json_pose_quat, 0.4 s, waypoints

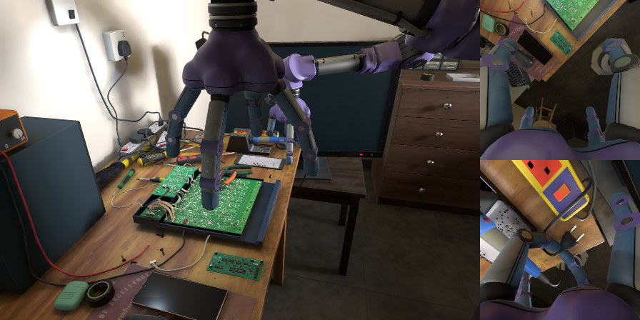R 461 -574 10, 1 1 -100, -96 28 0, 7, tips 0 -13 163, 121 0 174, 0 13 162, -124 0 173. L 737 -15 286, 0 0 -100, -47 -88 0, 195, tips 0 110 179, 110 0 179, 0 -110 179, -110 0 179. Camera 805 399 506, -15 -87 -48, -98 18 -3
{"right": {"position": [0.461, -0.574, 0.010], "rotation": [0.004, -0.600, 0.800, 0.001], "gripper": 0.007, "thumb": [0.000, -0.013, 0.163], "index": [0.121, 0.000, 0.174], "middle": [0.000, 0.013, 0.162], "ring": [-0.124, 0.000, 0.173]}, "left": {"position": [0.737, -0.015, 0.286], "rotation": [0.000, -0.970, 0.243, 0.000], "gripper": 0.195, "thumb": [0.000, 0.110, 0.179], "index": [0.110, 0.000, 0.179], "middle": [0.000, -0.110, 0.179], "ring": [-0.110, 0.000, 0.179]}}

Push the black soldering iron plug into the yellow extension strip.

{"right": {"position": [0.460, -0.577, 0.032], "rotation": [0.001, -0.600, 0.800, -0.001], "gripper": 0.000, "thumb": [0.000, -0.010, 0.161], "middle": [0.000, 0.009, 0.160], "ring": [-0.122, 0.000, 0.174]}}
